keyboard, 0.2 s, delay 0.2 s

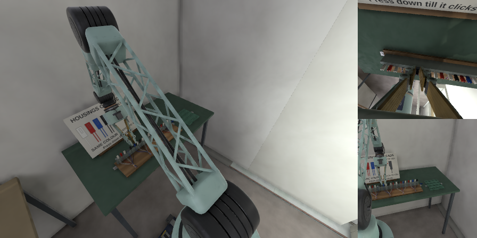R -314 726 627, 42 83 -37, 64 1 77, 16. Camera 820, 0 65 76, 100 0 0

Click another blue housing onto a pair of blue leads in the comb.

> r6 z9
